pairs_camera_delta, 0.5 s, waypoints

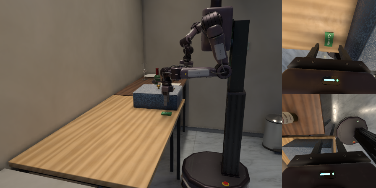R 375 -165 1835, -9 94 32, 95 18 -27, 45. L 176 56 1468, 3 96 27, 31 -27 91, 66. Base. Camera 1333, -4 -96 -27

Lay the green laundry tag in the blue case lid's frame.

R: position x=+0 y=+0 z=+0 | L: position x=+3 y=+72 z=+21 | base forward=+0 left=+0 turn_left=+0.0
